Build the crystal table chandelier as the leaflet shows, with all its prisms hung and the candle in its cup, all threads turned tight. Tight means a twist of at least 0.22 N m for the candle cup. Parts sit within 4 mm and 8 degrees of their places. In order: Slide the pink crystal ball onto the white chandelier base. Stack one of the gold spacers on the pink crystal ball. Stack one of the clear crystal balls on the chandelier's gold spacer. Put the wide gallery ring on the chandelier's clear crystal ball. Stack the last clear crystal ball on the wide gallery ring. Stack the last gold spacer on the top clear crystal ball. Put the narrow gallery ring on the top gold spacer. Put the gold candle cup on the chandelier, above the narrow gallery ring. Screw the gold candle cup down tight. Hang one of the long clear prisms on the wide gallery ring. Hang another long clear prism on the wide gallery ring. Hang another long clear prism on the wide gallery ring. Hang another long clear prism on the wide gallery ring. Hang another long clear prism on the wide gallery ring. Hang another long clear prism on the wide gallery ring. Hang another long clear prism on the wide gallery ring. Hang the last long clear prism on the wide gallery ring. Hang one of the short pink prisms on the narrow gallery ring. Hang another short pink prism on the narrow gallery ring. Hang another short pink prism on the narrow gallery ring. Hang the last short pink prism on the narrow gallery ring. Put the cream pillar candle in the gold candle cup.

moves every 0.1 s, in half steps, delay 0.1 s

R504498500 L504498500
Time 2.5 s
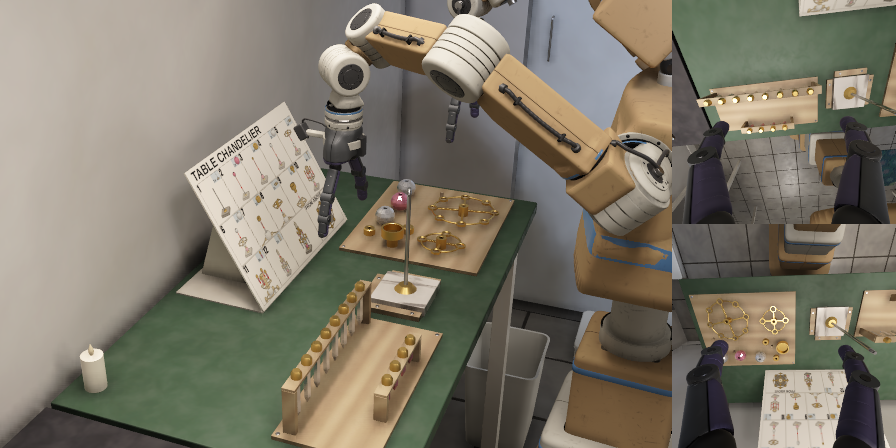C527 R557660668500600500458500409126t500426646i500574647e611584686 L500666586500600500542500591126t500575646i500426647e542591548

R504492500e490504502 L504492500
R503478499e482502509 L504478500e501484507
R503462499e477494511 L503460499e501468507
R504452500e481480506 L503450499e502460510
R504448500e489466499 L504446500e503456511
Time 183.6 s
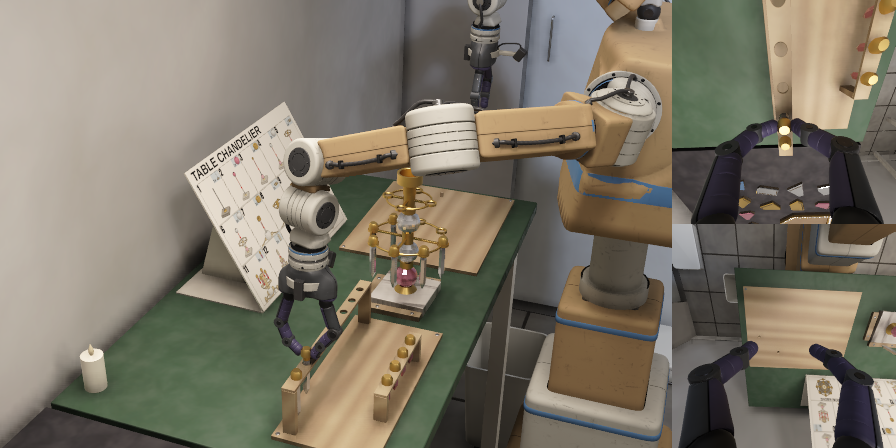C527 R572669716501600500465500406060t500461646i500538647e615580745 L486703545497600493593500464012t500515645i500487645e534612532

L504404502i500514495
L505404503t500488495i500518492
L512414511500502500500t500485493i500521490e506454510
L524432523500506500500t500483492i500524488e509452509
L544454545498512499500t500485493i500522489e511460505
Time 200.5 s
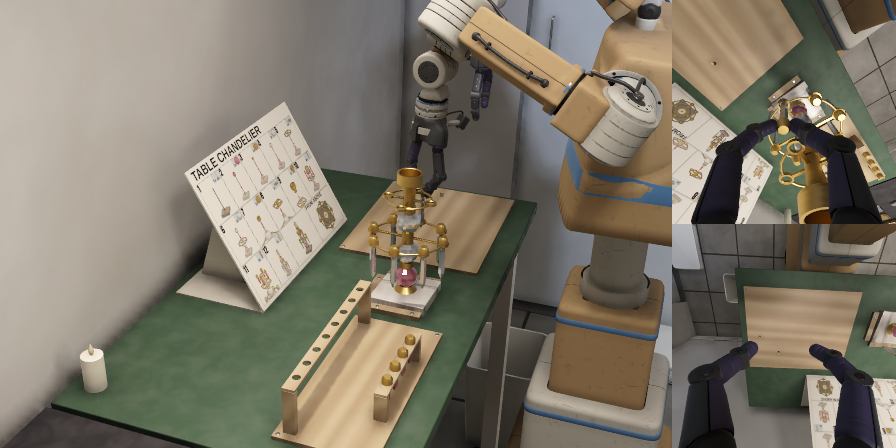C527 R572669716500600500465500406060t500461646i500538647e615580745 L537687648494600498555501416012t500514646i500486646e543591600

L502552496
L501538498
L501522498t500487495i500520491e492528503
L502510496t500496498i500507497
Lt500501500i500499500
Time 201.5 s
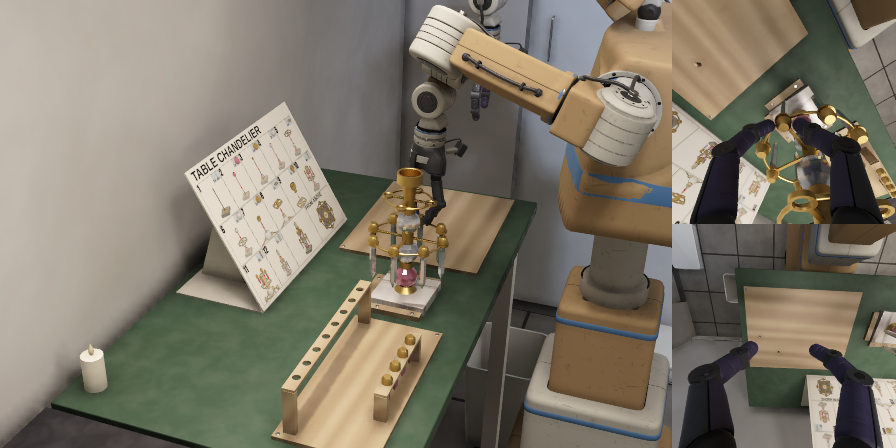C527 R572669716500600500465500406060t500461646i500538647e615580744 L537699648494600498555501416026t500521646i500479646e541601602

hold
hold
hold
L501482498
L503464499
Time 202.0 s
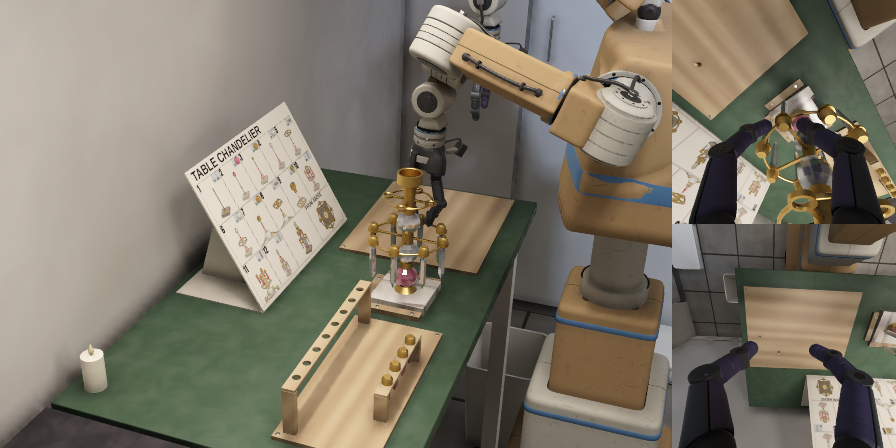C527 R572669716500600500465500406060t500461646i500538647e615580744 L537698649494600498555501416028t500523646i500478646e541600602

L505440503
L507420504
L509410496500498500500
L512406486500496500500e518440478
L514410464501492498500
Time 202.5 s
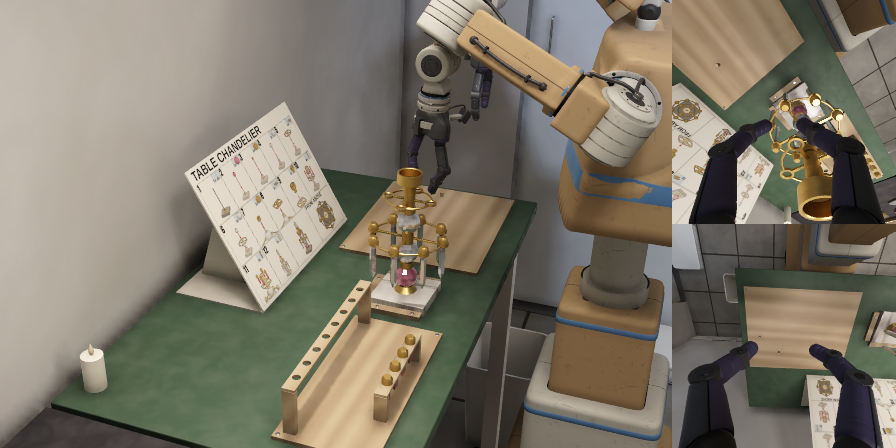C527 R572669716500600500465500406060t500461646i500538647e615580744 L539678649494600498556502417028t500523646i500478646e544588598

L516412443499488497500
L514418429499484497500
L511426425499484497500e510448429
L508444414499482497500e511454418
L504468403499478497500e499474410
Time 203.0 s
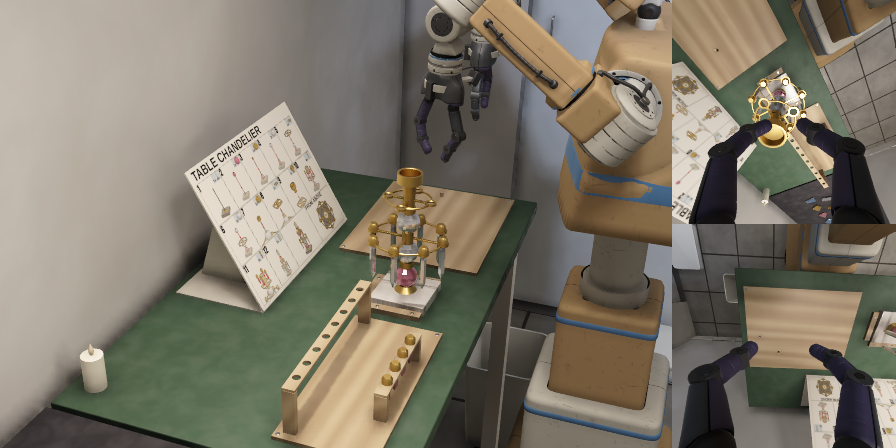C527 R572669716500600500465500406060t500461646i500538647e615580745 L542659633495600499565502424028t500523646i500478646e545576583

L499498396499476497500e486500405
L492520397500478496500e479518409
L489532398500478496500
L489538402499478497500
L489546407501478498500
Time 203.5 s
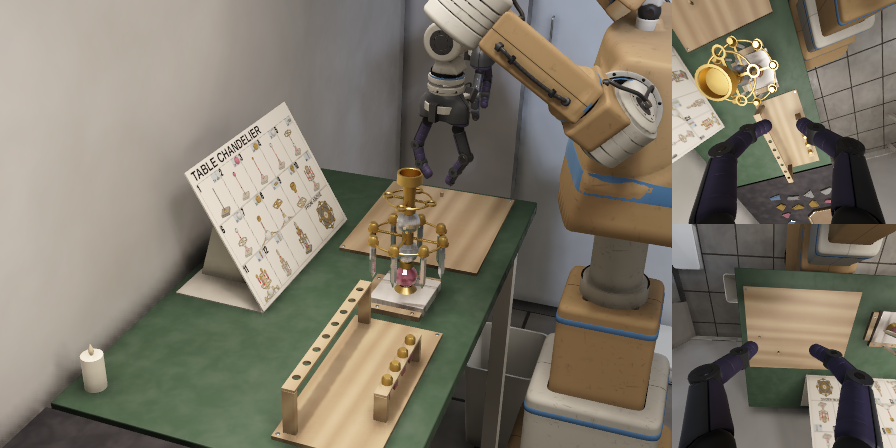C527 R572669716500600500465500406060t500461646i500538647e615580745 L540663604498600499581501441028t500523646i500478646e542578552

L486554412501480498500
L484566422500482500500
L483576433498484499500e488552453
L482584443498488499500e487554464
L481586454500490500500
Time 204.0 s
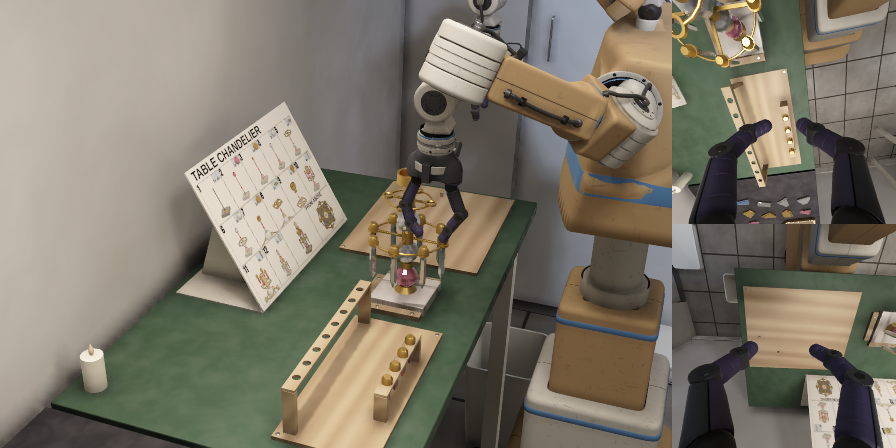C527 R572669716500600500465500406060t500461646i500538647e615580745 L535682585500600499589500454028t500523646i500478646e539592536

L481590459502490501500
L481590459502490501500
L482586461499490502500
L482578464499492502500
L489558474502494501500e501550480
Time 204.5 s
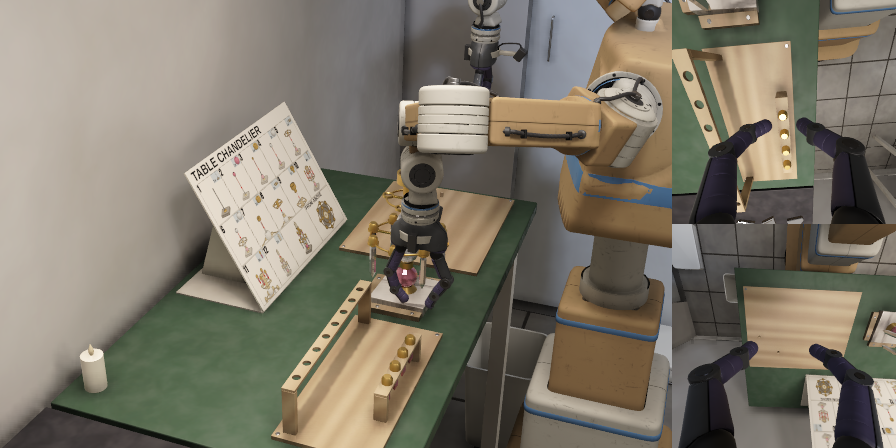C527 R572669716500600500465500406060t500461646i500538647e615580745 L529706574501600500593499462028t500523646i500478646e536609529

L493536483502496501500e503538481
L497516492e501526494
L501502498e499506502
Le499500502
hold
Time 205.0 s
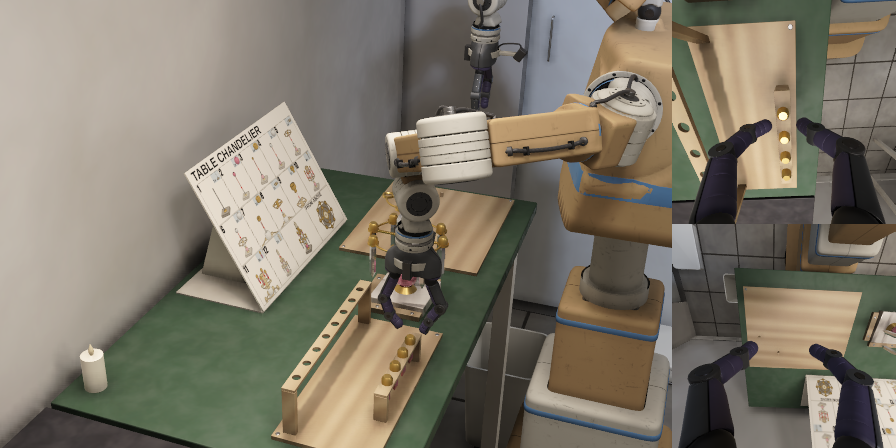C527 R572669716500600500465500406060t500461646i500538647e615580745 L528711571501600500593499464028t500523646i500478646e537614526

L504500502
L503512504
L502526505
L501532503e494534508
L502528501
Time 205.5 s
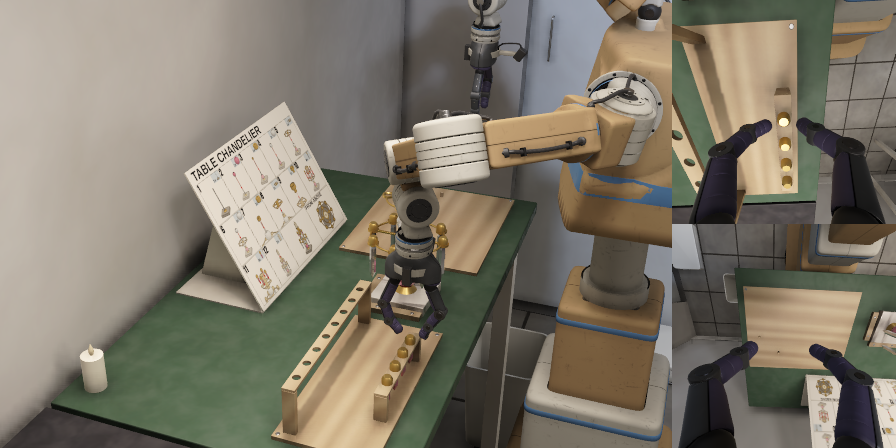C527 R572669716500600500465500406060t500461646i500538647e615580744 L528716572501600500593499464028t500523646i500478646e536618528

L503516499
hold
hold
Lt500495500i500505500
Li500510500
Lt500495500i500505500
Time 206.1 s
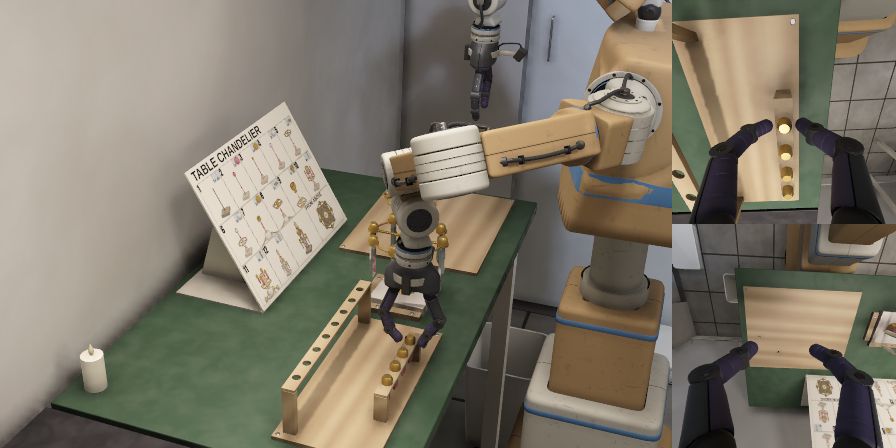C527 R572669716500600500465500406060t500461646i500538647e615580744 L528719572501600500593500464021t500519646i500482647e536620527

Lt500495500i500505500
Lt500495500i500500499
Lt500492497i500513495
Lt500485492i500525488
Lt500479489i500533482
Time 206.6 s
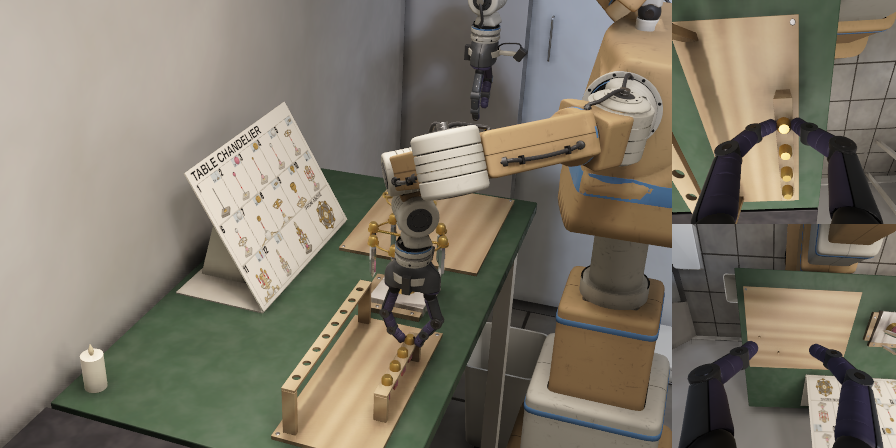C527 R572669716500600500465500406060t500461646i500538647e615580744 L528719572501600500593500464014t500515646i500485646e536620527

L502494501t500479489
L504482502t500485493i500525488
L504464502t500491496i500515494
L503438499
L502416501
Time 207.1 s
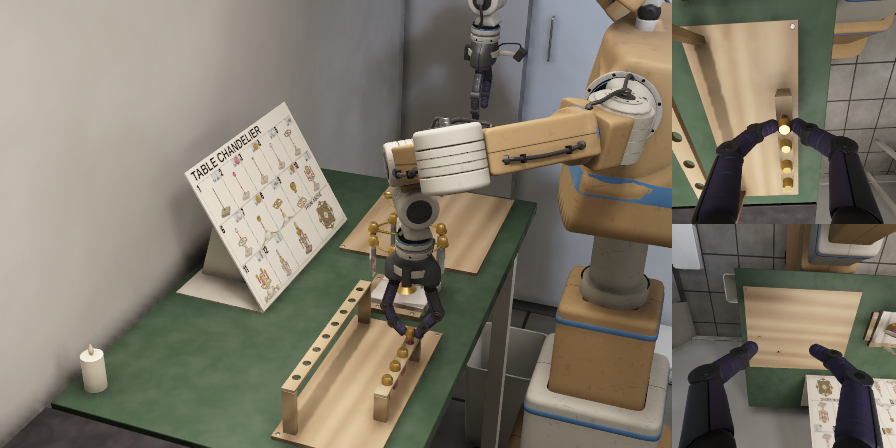C527 R572669716501600500465500406060t500461646i500538647e615580744 L528711572500600501593500464013t500516645i500487646e537616526

L502404510t500489496i500516493
L505404521t500487494i500520491e503434517
L507410544498504499500t500484493i500523489e494418542
L509416565498508499500t500482492i500526487e490418560
L510420573498508499500t500480491i500529485e490432567
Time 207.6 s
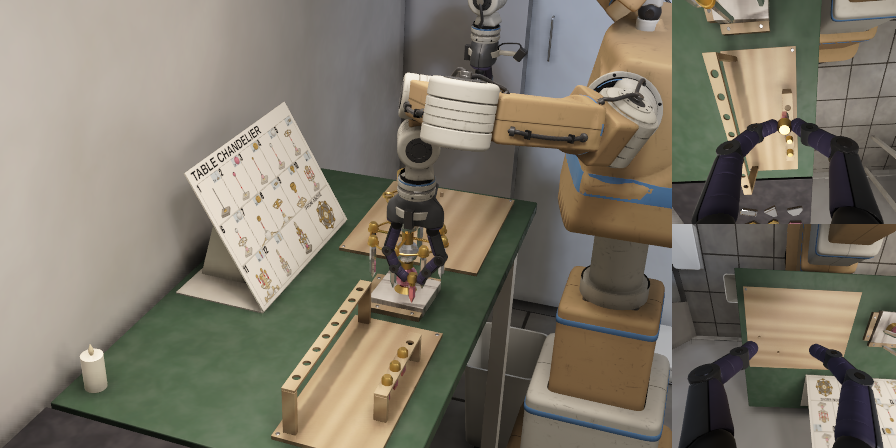C527 R572669716501600500465500406060t500461646i500538647e615580744 L529687581500600500592500461012t500515645i500487646e538599532

L510422577500508500500t500478489i500532482e498434569
L510424577500508500500e507432571
L509424574500508500500e510440568
L511424575501508498500t500481491i500528485e511450566
L509426579501508498500t500487495i500520491e514456570
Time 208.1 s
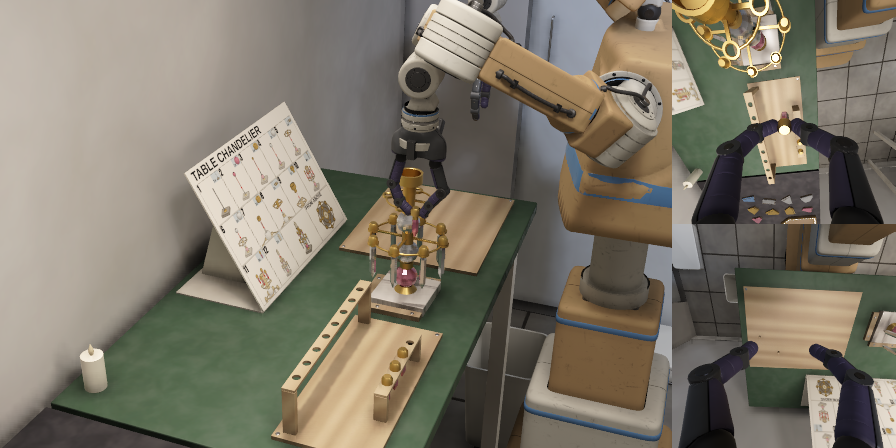C527 R572669716500600500465500406060t500461646i500538647e615580744 L530669599500600500589500455011t500515645i500487646e539584546

L509432583500510500500t500486494i500521490e515462575
L512438587502510501500t500484493i500524488e519466582
L512446591502510501500t500489496i500516494e523472586
L512454591500510500500t500490496i500514494e531472592
L511462593500510500500e540474597
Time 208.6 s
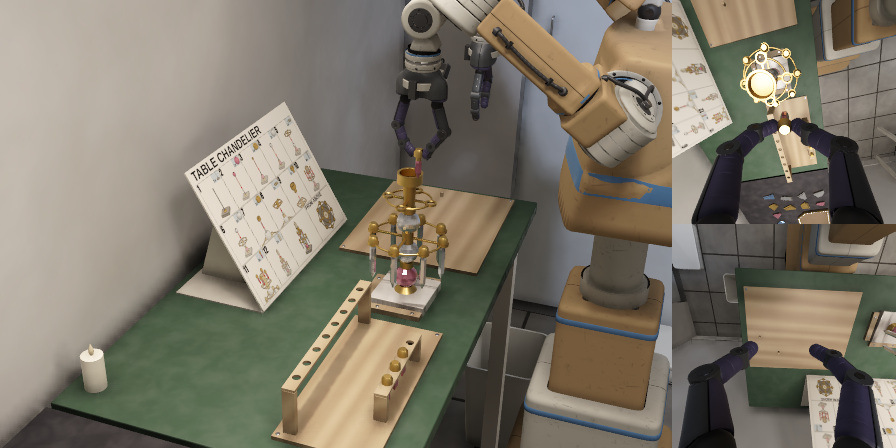C527 R572669716500600500465500406060t500461646i500538647e615580744 L533652626500600500585500447013t500516646i500487646e546572573

L510472590502510501500e539486592
L509502574502508501500t500488495i500518492e520508575
L507534553502506501500t500485494i500522490e495530554
L502562521t500483493i500525488
L501578503t500485493i500523489
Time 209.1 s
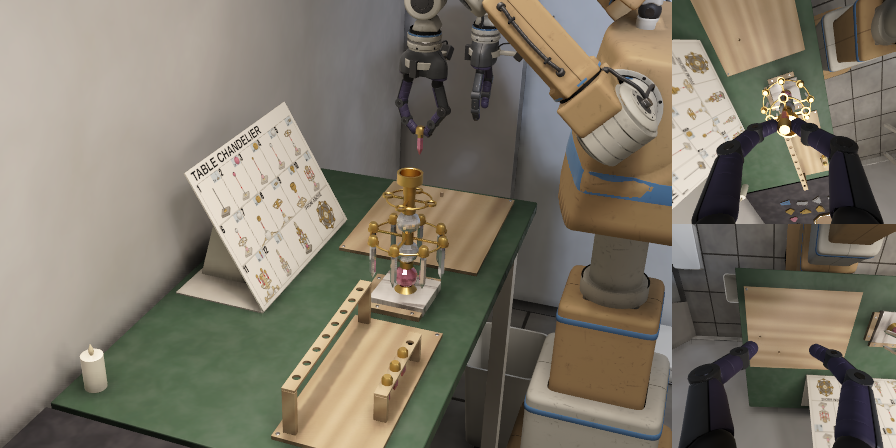C527 R572669717500600500465500406060t500461646i500538647e615580744 L534656643500600499581500441012t500515645i500487646e549575590

L501566494t500484493i500524488
L502546492t500482492i500527486
L503522495t500483492i500525487
Lt500489496i500517493
Lt500491496i500514494
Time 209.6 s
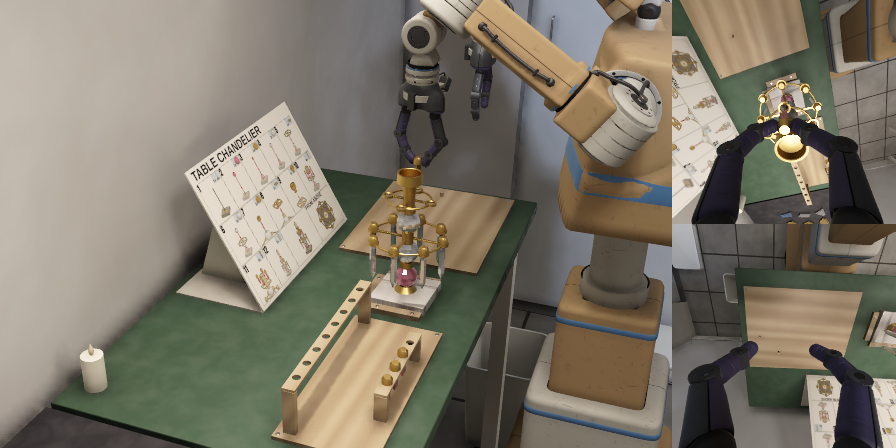C527 R572669716500600500465500406060t500461646i500538647e615580745 L534667643500600500581500441012t500515645i500487646e544581590

hold
L502500496
L503508495
L503518495502500501500
L502524496
L501528498
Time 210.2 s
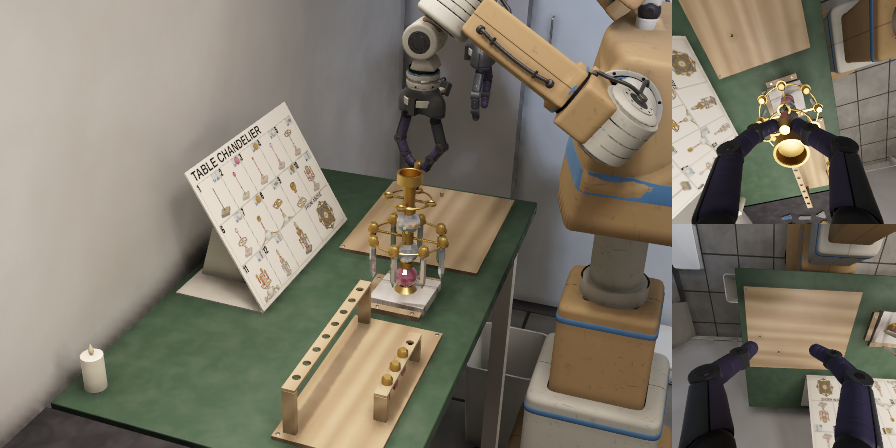C527 R572669716500600500465500406060t500461646i500538647e615580745 L534671643500600501581501441013t500516645i500487646e542583590

L502532496
L504534497
L502530496502500501500
L501522498t500492497i500511496
Lt500497499i500504499
